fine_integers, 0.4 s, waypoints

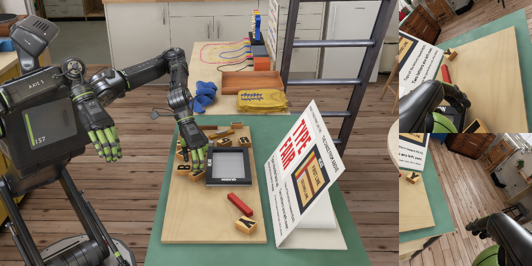R 425 29 264, 0 0 -100, 100 0 0, 96, tips 15 -12 123, 21 106 124, 4 106 125, -13 107 122, -28 104 102. L 422 328 79, -1 -1 -100, -99 17 1, 53, tips 15 -12 124, 24 -81 125, 6 -81 126, -10 -40 65, -22 -39 59. Base. Camera 1351 -407 828, -68 56 -47, 65 76 -3
42484,2912,26419,-22211,-22214,27,9600,1494,-1203,12307,2112,10564,12424,395,10632,12533,-1255,10667,12163,-2815,10435,10223,42172,32828,7912,20140,-23934,71,5341,1483,-1245,12420,2421,-8107,12534,626,-8064,12598,-977,-4005,6477,-2164,-3938,5852,0,0,0

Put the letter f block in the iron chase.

42491,2914,26408,-22210,-22213,40,9600,1492,-1201,12307,2112,10562,12425,393,10631,12533,-1256,10666,12164,-2816,10434,10224,42278,33594,7714,12212,-28844,91,5232,1484,-1376,12422,2385,-8028,12592,621,-8040,12498,-977,-4004,6550,-2148,-3944,5883,2,-1,3
